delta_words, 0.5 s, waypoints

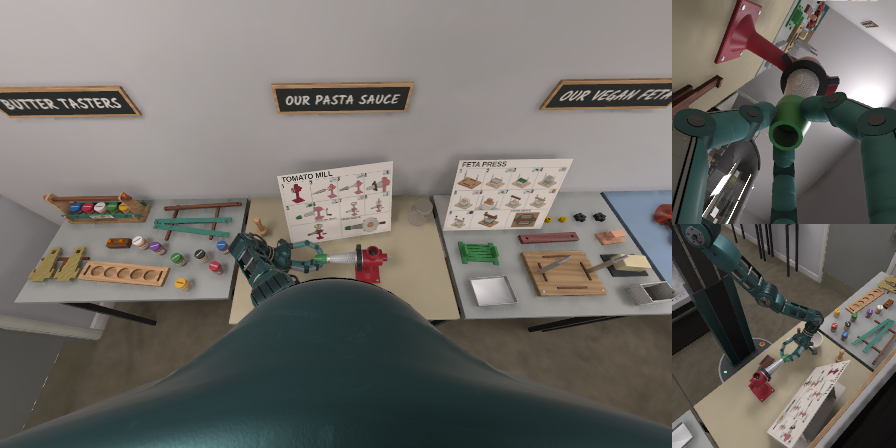R -59 776 318, 98 22 4, 22 -98 1, 23, tips 0 -15 150, 20 11 151, -19 11 151. Base. Camera 901, 0 86 51, 100 0 0

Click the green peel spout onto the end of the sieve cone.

R tipaway 0 open 4t500498500i501500501m498501500 B500500501
